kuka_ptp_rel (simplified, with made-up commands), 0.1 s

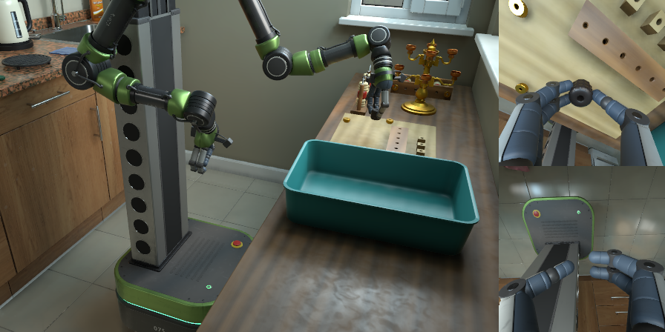R joints -4 -46 130 40 -91 91, 142 -146 743, -13 -1 -99, 6 -100 0, 19, tips 0 -19 130, 12 18 131, -12 17 130. L joints 12 20 93 39 -97 117, 601 262 863, 0 -1 -100, 48 -88 1, 26, tips 0 22 145, 12 -21 147, -12 -21 146. Torso joints 583. Base. Camera 680 -1215 1376, -30 83 -46, 94 35 3

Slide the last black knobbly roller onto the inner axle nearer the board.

R: GRIP(19.3)
L: PTP_REL {A1 2.39, A2 0.43, A3 0.72, A4 0.17, A5 -1.61, A6 0.31}
L: GRIP(11.2)
